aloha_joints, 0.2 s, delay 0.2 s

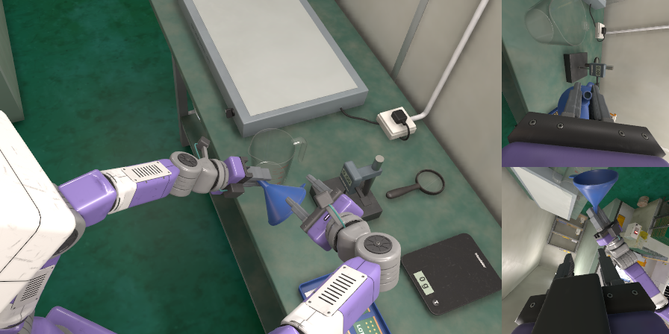R joints 27 -1 3 96 48 68 54, 459 -256 396, 58 69 -43, -79 35 -49, 47. L joints -57 40 -38 100 96 18 155, 557 -140 239, 62 -57 -54, 24 -52 82, 19. Torso joints 245. Camera -55 -322 1211, 53 18 -83, 40 -92 5
[-0.997, 0.695, -0.661, 1.751, 1.681, 0.317, 2.700, 0.20, 0.464, -0.020, 0.052, 1.671, 0.846, 1.184, 0.934, 0.50, 0.245]

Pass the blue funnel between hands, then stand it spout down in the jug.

[-0.968, 0.598, -0.647, 1.869, 1.915, 0.350, 2.677, 0.01, 0.399, 0.173, 0.099, 1.431, 0.668, 1.217, 0.837, 0.43, 0.245]
